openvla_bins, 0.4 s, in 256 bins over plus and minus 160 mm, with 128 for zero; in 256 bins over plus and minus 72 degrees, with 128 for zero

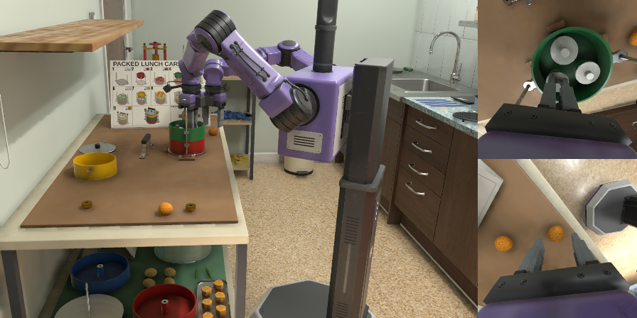R -105 -146 1846, -3 95 33, 91 16 -39, 54. L -166 -112 1608, -3 94 33, 41 -29 86, 13. Base. Camera 536, 2 -94 -33

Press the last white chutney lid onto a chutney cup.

128 128 128 128 128 128 148 127 121 126 128 128 128 0 128 128 128
